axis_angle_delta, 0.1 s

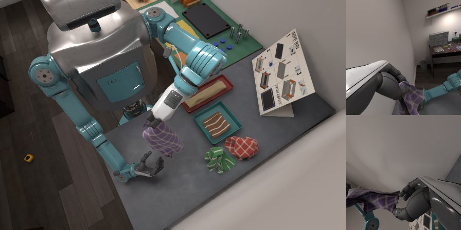R 488 -45 963, -28 66 69, 92 39 0, 34, tips 15 23 124, 21 71 126, 4 71 125. L 466 16 1273, -31 -30 -90, -55 83 -9, 0, tips 15 -43 122, 20 -56 125, 5 -54 124. Base. Camera 719 -42 1781, -40 19 -90, 52 86 -5

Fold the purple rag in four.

right position: 0.0 0.4 0.0; rotation: 0.90 0.30 0.30 1.7; gripper: 3.4; thumb: 0.0 -0.1 0.0; index: 0.0 -0.1 0.0; middle: 0.0 0.0 0.0
left position: 0.1 0.1 0.0; rotation: 0.00 0.00 -1.00 5.0; thumb: 0.3 -1.9 -0.9; index: 0.0 1.6 -0.7; middle: 0.0 0.6 -0.3
base: 0.0 0.0 0.0
